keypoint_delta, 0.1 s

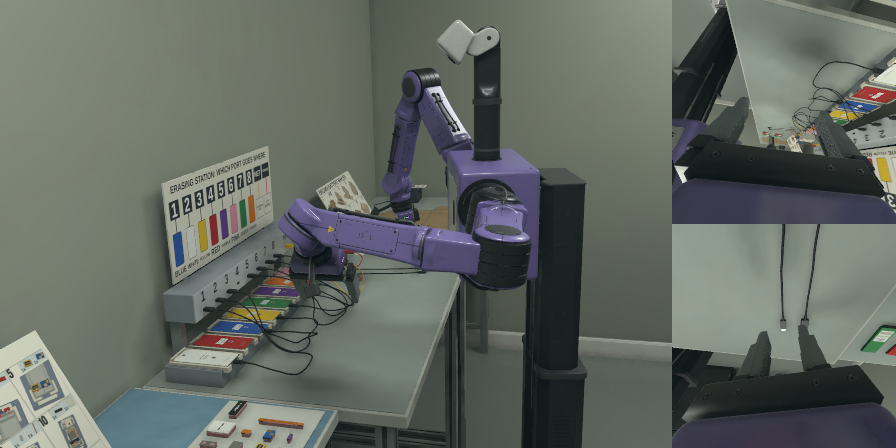R 210 597 2064, 18 98 1, -9 1 100, 40. L -34 450 1251, 17 82 55, -96 0 29, 94. Base. Camera 691, -1 24 97, 100 5 0

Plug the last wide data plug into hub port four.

R525517545495499493518498493 L500500500
